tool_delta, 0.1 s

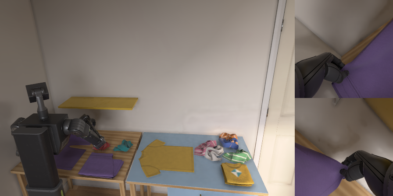R -588 970 1833, 4 97 23, 16 -24 96, 0, tips 13 40 101, 20 50 106, 5 48 106, -11 40 103, -23 41 92. L -996 1037 1850, 0 98 20, 1 20 -98, 0, tips 17 -39 101, 17 -51 106, 4 -47 105, -11 -41 102, -24 -43 91. Base. Camera 1906, -2 36 93, 100 5 0

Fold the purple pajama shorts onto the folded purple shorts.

R501481476494501499500t505527482i497476489m500486493r500500500l499501500 L499509490506501501500t501472482i499525488m501511494r500500500l500500500
